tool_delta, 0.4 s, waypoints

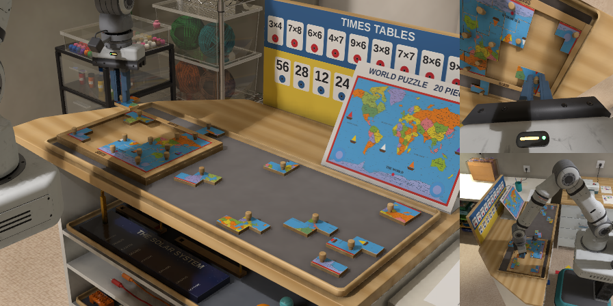R -250 563 1453, 0 100 -1, -95 0 30, 11. Base. Camera 667, 0 44 90, 100 0 0

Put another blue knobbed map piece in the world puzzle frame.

R472542519500500501496
